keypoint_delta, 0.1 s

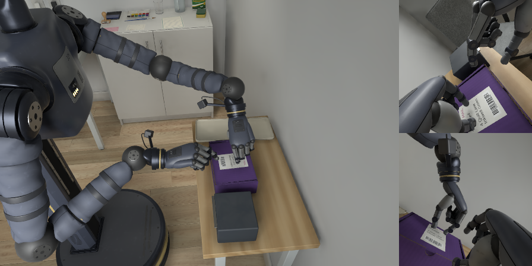R 0 642 550, 70 71 8, 71 -71 0, 31, tips 15 15 124, 15 79 126, 6 43 74, -10 40 66, -22 39 59. L 95 670 597, 8 100 -2, -9 3 100, 12, tips 15 -27 125, 15 -66 126, 6 -44 75, -10 -40 66, -21 -39 60. Base. Camera 755, -3 68 73, 100 4 0

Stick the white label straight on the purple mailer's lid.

R479491474505497500508487502t500500500i500500500m500500500r500500500l500500500 L484507499513498498512499506t501499500i500500500m500500499r500500500l500500500 B500500500
